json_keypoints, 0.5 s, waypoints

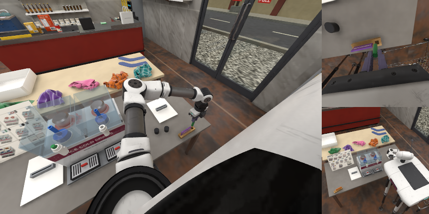R 487 -453 139, 1 0 -100, 5 -100 1, 14. Base. Camera 238 -40 741, 58 -34 -74, -51 -86 0
{"arm": {"points": [485.7, -452.4, 259.4, 486.2, -435.9, 139.3, 487.9, -470.1, 139.5]}, "base": [0.0, 0.0, 0.000]}

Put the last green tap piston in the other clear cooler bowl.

{"arm": {"points": [529.0, -292.2, 361.2, 529.2, -282.4, 241.2, 530.0, -302.7, 241.3]}, "base": [0.0, 0.1, 0.000]}
